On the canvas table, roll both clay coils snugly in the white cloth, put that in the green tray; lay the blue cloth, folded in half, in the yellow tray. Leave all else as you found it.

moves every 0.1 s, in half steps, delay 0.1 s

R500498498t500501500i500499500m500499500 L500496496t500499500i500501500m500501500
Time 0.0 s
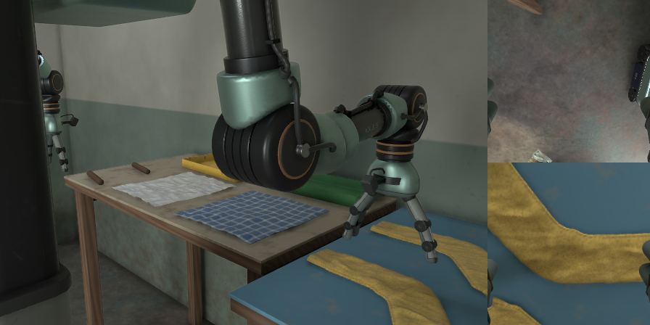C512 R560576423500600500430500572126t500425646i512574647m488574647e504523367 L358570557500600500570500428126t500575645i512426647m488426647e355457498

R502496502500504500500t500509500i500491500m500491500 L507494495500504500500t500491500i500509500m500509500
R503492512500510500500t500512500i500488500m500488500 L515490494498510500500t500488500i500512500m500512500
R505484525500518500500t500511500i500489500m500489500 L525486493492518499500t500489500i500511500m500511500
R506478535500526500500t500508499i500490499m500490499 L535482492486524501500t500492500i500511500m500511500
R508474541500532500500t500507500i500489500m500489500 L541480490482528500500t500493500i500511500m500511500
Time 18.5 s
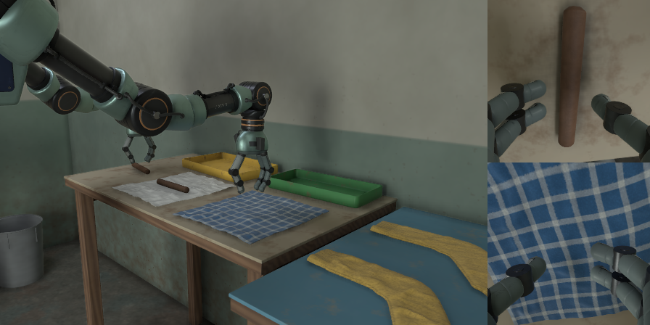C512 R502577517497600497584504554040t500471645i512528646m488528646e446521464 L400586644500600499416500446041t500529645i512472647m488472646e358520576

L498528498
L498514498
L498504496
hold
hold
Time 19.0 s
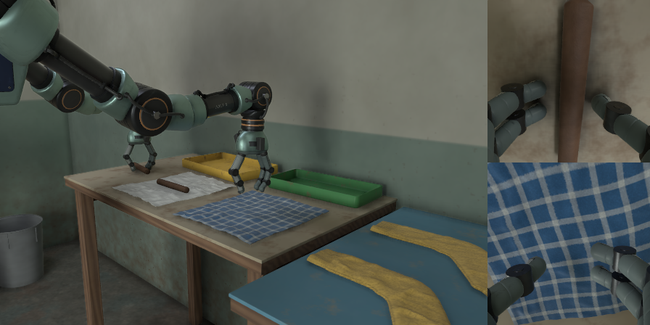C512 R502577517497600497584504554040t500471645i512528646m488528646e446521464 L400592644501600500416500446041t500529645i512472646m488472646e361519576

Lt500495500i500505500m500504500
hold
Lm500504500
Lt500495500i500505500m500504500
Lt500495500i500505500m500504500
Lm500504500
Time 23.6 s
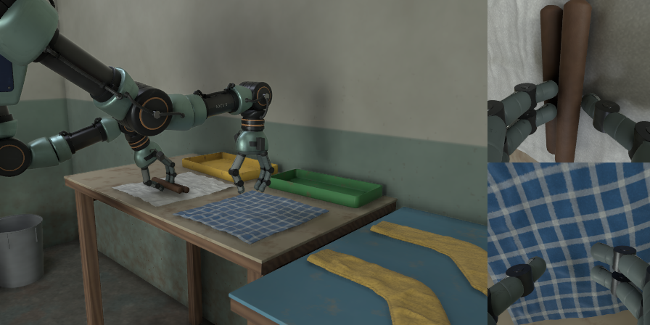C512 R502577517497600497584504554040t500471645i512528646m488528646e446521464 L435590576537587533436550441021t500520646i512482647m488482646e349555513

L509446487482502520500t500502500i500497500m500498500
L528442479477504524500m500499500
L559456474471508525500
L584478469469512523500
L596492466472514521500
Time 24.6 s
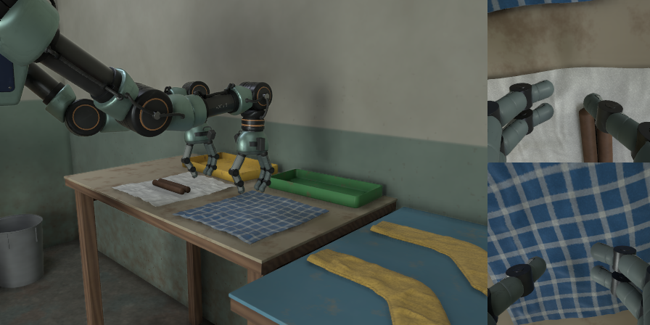C512 R502577517497600497584504554040t500471645i512528646m488528646e446521464 L468578562504600496418501443027t500522646i512479647m488479646e393533528

L538500484495504508500
L515498492
L500498498
hold
hold
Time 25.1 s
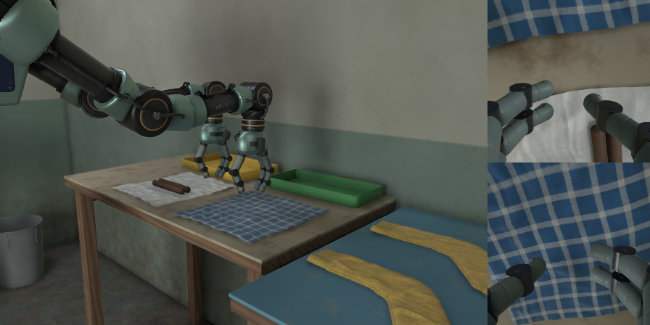C512 R502577517497600497584504554040t500471645i512528646m488528646e446521464 L475578560499600494417495445027t500522646i512479647m488479646e402522532

hold
hold
L496500500
hold
L496498500
hold
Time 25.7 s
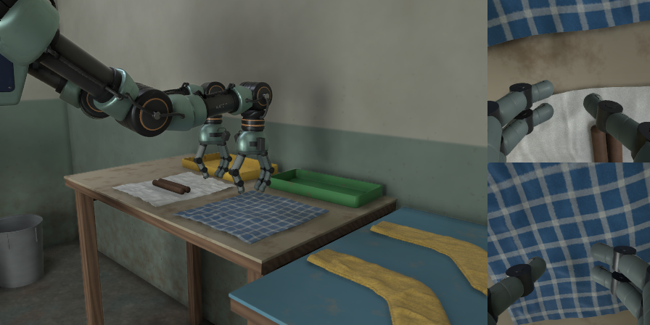C512 R502577517496600497584504554040t500471645i512528646m488528646e446521464 L474578560499600494417496445027t500522646i512479647m488479646e402522532

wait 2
B495504503
B486512509
B474522515
B464530521
B457536526
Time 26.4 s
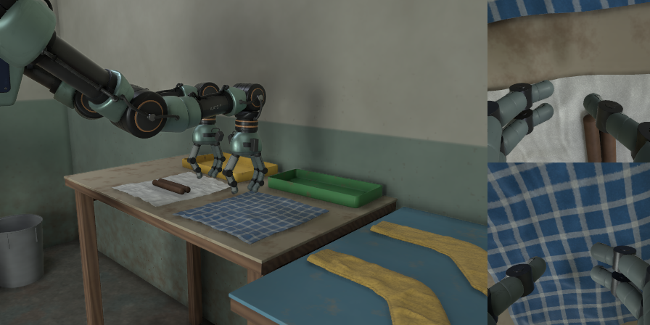C512 R495578521496600498583505556040t500471645i512528646m488528646e438522466 L467579563498600494418495443027t500522646i512479647m488479646e393522533

L490496501 B452539529
B451540529
B453538528
B459533525
B466528521
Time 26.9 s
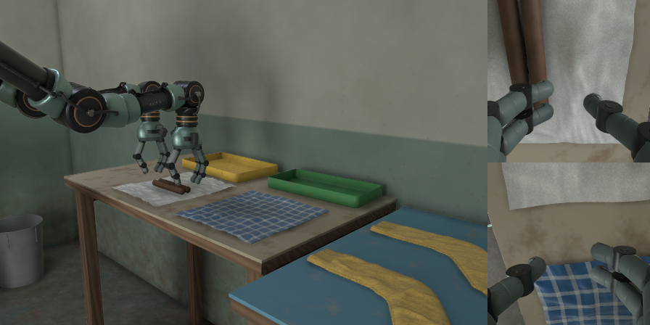C512 R454577537497600497577504564040t500471645i512528646m488528646e406521477 L422578577500600493424496435027t500522646i512479647m488479646e354522540

B476520515
B487511508
hold
hold
hold
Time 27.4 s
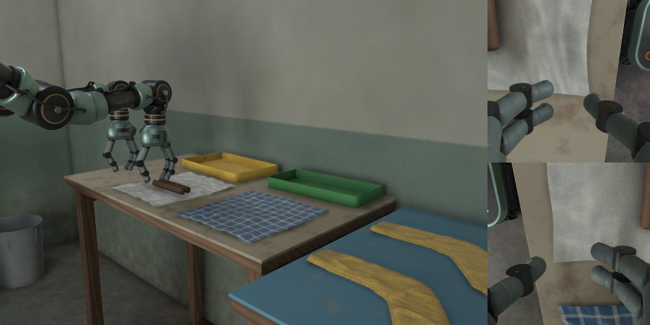C512 R436577543497600497573504568040t500471645i512528646m488528646e391521481 L401578582500600493427496432027t500522646i512479647m488479646e335521541

hold
hold
hold
hold
hold
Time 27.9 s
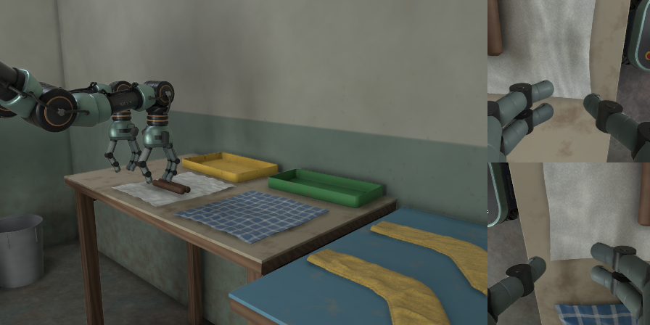C512 R437577543497600497573504568040t500471645i512528646m488528646e391521481 L402578581500600494427496432027t500522646i512479647m488479646e336522541

hold
hold
R498516498502500498500t500503500i500497500m500497500 L498514496504500500500t500504500i500496500m500496500
R498538498504500496500 L499532494508502499500
R500558498504500496500 L499552492508502499500i500497500
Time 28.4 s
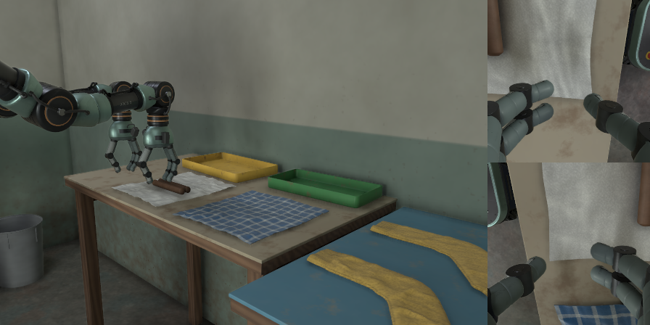C512 R437578543497600497574504568039t500471645i512527646m488527646e390522481 L403579581500600495427496432028t500523646i512478647m488478646e336522541

R500562498504500496500t500504499i500497499m500497499 L501558494508502499500
R500554498t500510497i500493498m500493498 L498550496506500501500
R498538498t500500501i500500501m500500501 L498534498
R498516500i500502501m500502501 L498516498
Rt500495502
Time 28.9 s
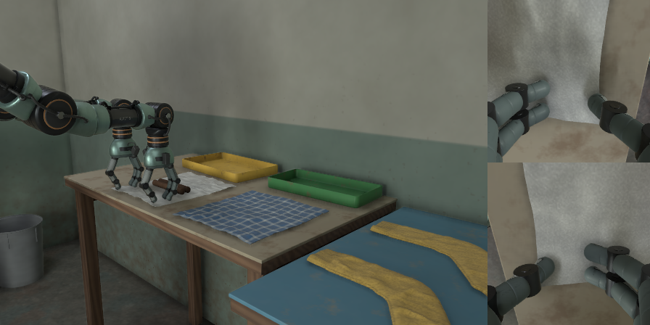C512 R438592543499600500574501568025t500479644i512521645m488521645e391523480 L403592581500600500426500432034t500526646i512475647m488475647e335523539

Rt500496501i500504501m500504501
R498502498500500500500t500495501m500504501
Ri500504501
Rt500495501i500504501m500505501
Rt500501501i500498501m500498501 Lt500495500i500504500m500504500
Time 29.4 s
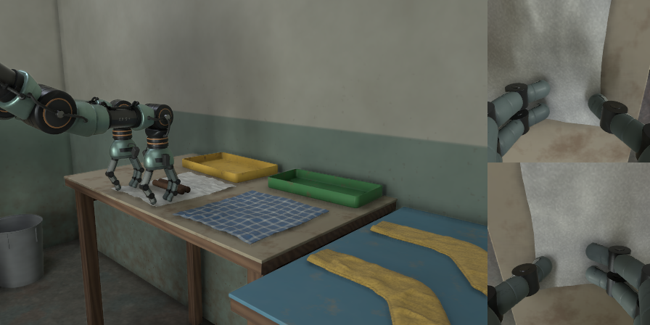C512 R438593544500600500574500568030t500476645i512523646m488523646e391522480 L403592581500600500426500432035t500526646i512475647m488475646e336523539

Rt500504500i500496500m500496500 Li500505500
Rt500505500 Lt500494500m500505500
Rt500506500i500495500m500495500 Lt500497500i500505500m500505500
Rt500505500i500495500m500495500 Lt500500499i500505500m500505500
Rt500505500i500495500 Li500505500m500505500
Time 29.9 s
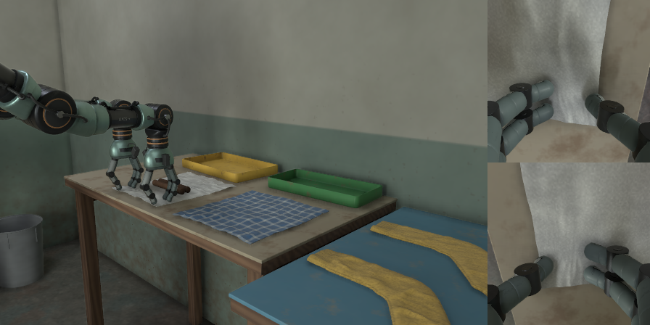C512 R438592544500600501574500568026t500478646i512522647m488521646e391523480 L403592580500600500426500432028t500524646i512479647m488479646e336523539

Rt500506500i500494500m500495500 Li500506500m500505500
Rt500505500m500495500 Lm500505500
Rt500506500i500494500m500495500 Li500506500m500505500
Rt500506500i500499500m500495500 L492504495t500501500i500501499m500505500
Rt500506500m500495500 Lm500505500
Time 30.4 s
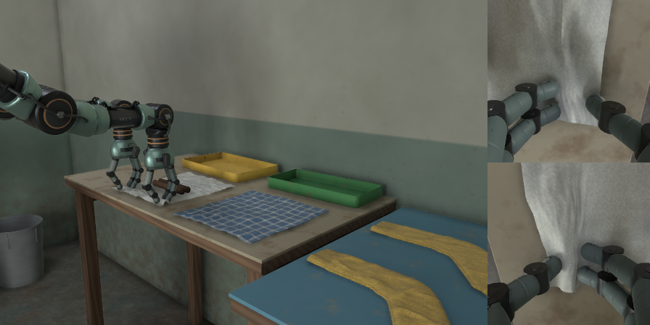C512 R438592544500600501574499568013t500486646i512518647m488514647e391523480 L404592581501600501427501432023t500524645i512483647m488486647e335523539

Rt500506500i500500499m500495500 Lm500505500
Rt500506500m500494500 Lm500501500
Rt500506499m500498499 Lt500494499i500504499m500505498
Rt500506499 Lt500488496i500509497m500509496
Rt500504498i500497499m500495498 Lt500484495i500512496m500512495
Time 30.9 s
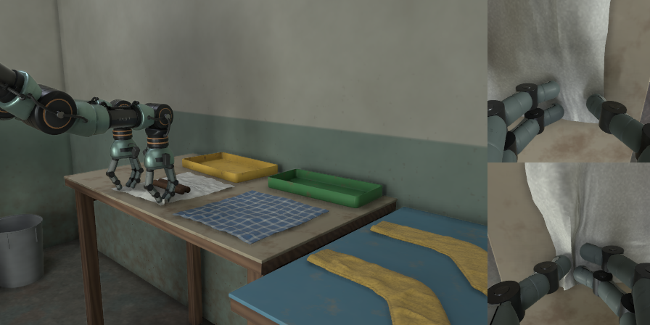C512 R438592544500600501574499568003t500494646i512518646m488512647e391523480 L403592581501600501426501432021t500524645i512484646m488489647e335523539

Rt500508496i500492498m500490497 Lt500487496i500510497m500511496
Rt500513492i500488496m500485495 Lt500492498i500507498m500508498
Ri500489496m500485494 Lt500495499i500506499m500506499
Rt500512493i500492497 Lt500495499i500506499
Rt500511494 Li500506498m500506498
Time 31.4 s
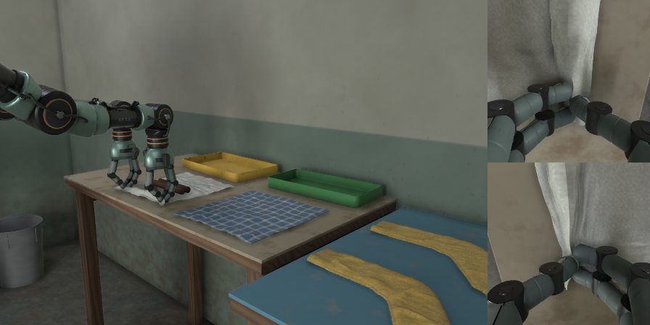C512 R438592544500600501573499568000t500499643i512512645m488510646e391523480 L403593581500600500426500432000t500509641i512495643m488500643e335523539

Lt500494498i500507498m500507498
Lt500493498
Li500507498m500507497
Lt500493497i500507497m500508496
R496500496 L498498498t500492497i500508497
R502486498 L504486502m500508497
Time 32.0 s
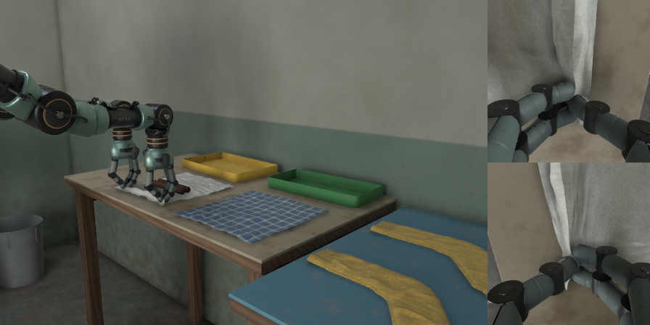C512 R438592544500600501573499568000t500499643i512512645m488510646e391523480 L403593581500600500427500432000t500509642i512497644m488501644e335523539

R508470505 L509470509
R515456512502500498500 L514458516502500498500t500493497i500507497m500506498
R520452518506500499500 L522452520505500494500t500493497i500506498m500507497
R530456525512500497500 L530456525509500489500
R539462530519500494500 L537464532514500485500m500507497
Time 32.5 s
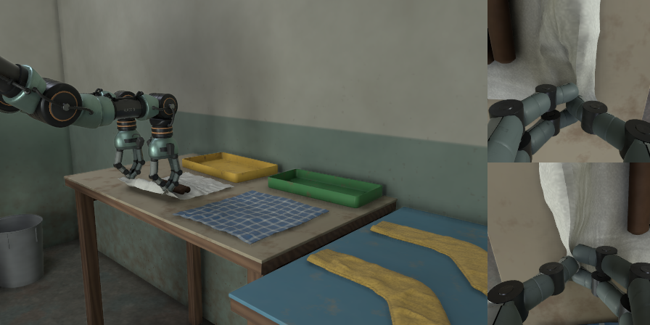C512 R442584548501600503573497568000t500499643i512512645m488510646e393519481 L408584585502600502427503432000t500506642i512500644m488504644e338519542

R541472534523498490500 L540474536518500482500t500492497i500506497m500508497
R542480537525498489500 L542480539520500478500
R542492537526500483500 L540492538521502476500i500507497m500508496
R537506534523502474500 L537506534523502474500t500491496
R529518529519504470500 L529518529523500476500
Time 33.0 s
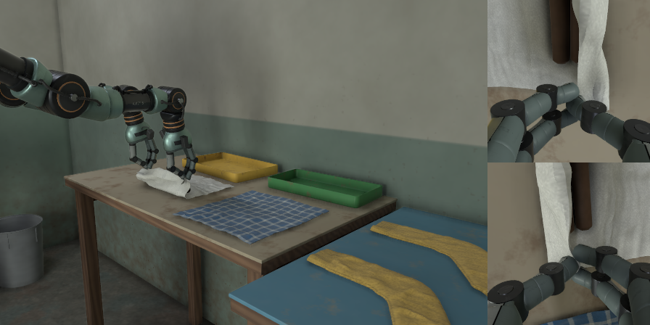C512 R454580558512596524572475565000t500499643i512512645m488509646e398514481 L419580596520596519429527435000t500506643i512501644m488504645e339515543

R524524525516504467500 L526524523520500478500
R520524518511504469500 L520524518516500480500
R513520511508504477500m500487495 L513520513512500485500
R504506504 L504506504507500493500m500504496
hold
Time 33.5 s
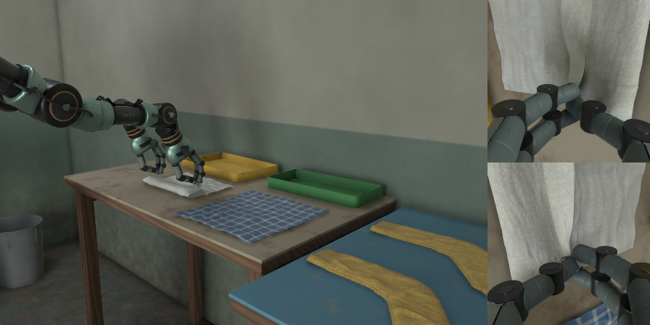C512 R460585564535588533565452559000t500499643i512512645m488509646e394519481 L426586602535588532435548441000t500506643i512501644m488504645e338518542

hold
Lt500496498i500504498m500502498
Lt500503501i500499501m500497501
Lt500505502i500497501m500495502
hold
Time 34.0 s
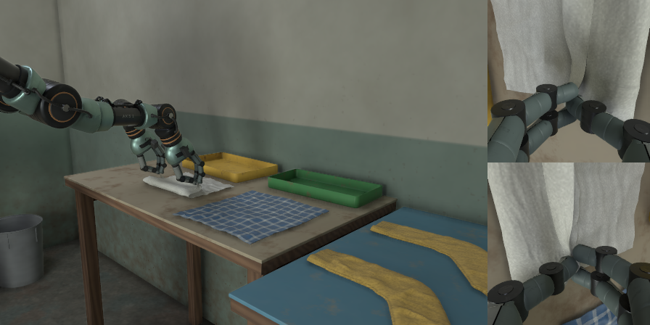C512 R460586564535588533565452559000t500499643i512512645m488509646e393519481 L426586601536587533435549441000t500507643i512500645m488501644e337519542

hold
R498494496t500509495i500494498m500489495 L496494498t500504501i500498501m500496501
Rt500497499i500501500m500499498 Lt500508501i500490501m500489501
R498494496t500481502i500510502m500511500 L496492498t500514501i500481501m500481501
R498492498t500475502i500513502m500516500 L496490498t500515501i500479501m500479501
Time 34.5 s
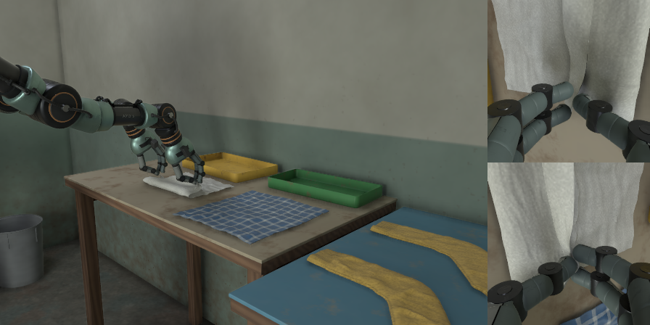C512 R460585564535588533565452559000t500497643i512512645m488509646e393519481 L426585602536587533435549441004t500514645i512494646m488493646e337519542

R500482500500498502500t500477502i500512502m500516501 L500482500496502500500
R500472500499498506500t500488501 L498474502492502501500t500504500m500492500
R485468486493498513500t500496500m500504500 L483468490485502508500t500501500
R467470470484498520500i500501500 L465470472480502516500
R450480457477498524500 L450478457476500522500
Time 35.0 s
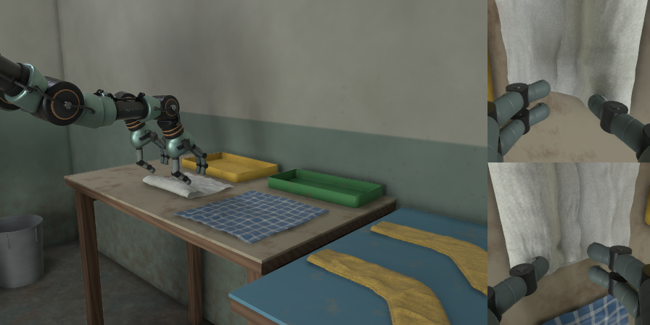C512 R459580563529591530567458561035t500473646i512525647m488525647e394518481 L424580600533591525433541439034t500526645i512475647m488475647e338517543

R445488452475500524500 L445488450475500526500
R443494450473500525500 L443494448475500526500
R447496452475502524500 L445496450477500526500
R449496454476502522500 L447496454479500526500
R450498457478500522500 L448496456479500524500
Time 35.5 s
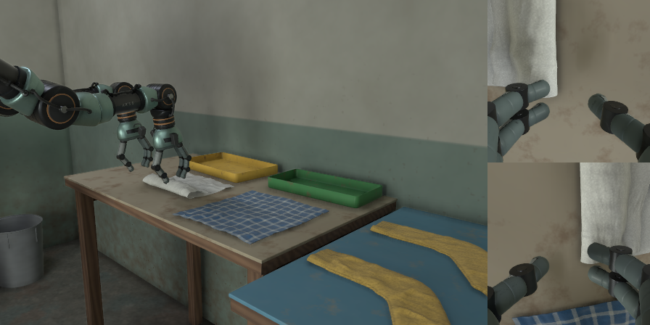C512 R445578551508599509573488567035t500473645i512525647m488525646e392520481 L410578588512599505427512433035t500526645i512475647m488475647e336521541

R461496466482500518500 L459496466484500518500
R472496475487500513500 L472498475489500513500
R485496486 L485498486
R495498493 L494498495498500502500
hold
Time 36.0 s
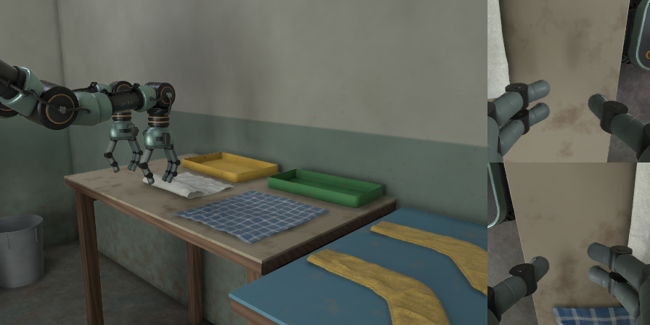C512 R438578544497600497573504568035t500473645i512525647m488525646e391520481 L403578581500600494427496432035t500526645i512475647m488475647e336522540

L498496500
hold
hold
hold
R496498500
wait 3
